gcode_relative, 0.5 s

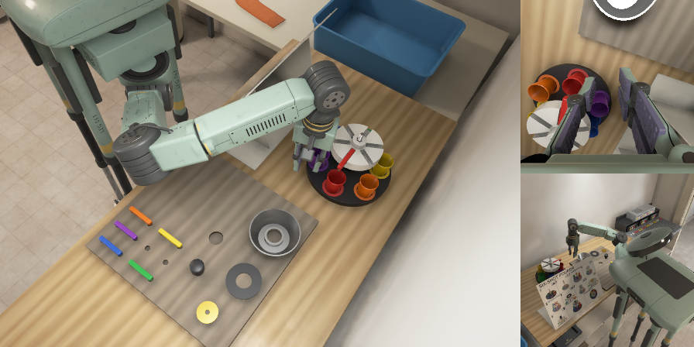R 671 143 1055, 1 0 -100, -87 -49 -1, 30. Base. Camera 958 -302 1826, -37 37 -85, 67 74 4

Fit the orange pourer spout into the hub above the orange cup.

G91 G1 X-49.2 Y-93.2 Z-26.8 A0.0 B-0.2 C20.0 S30.3
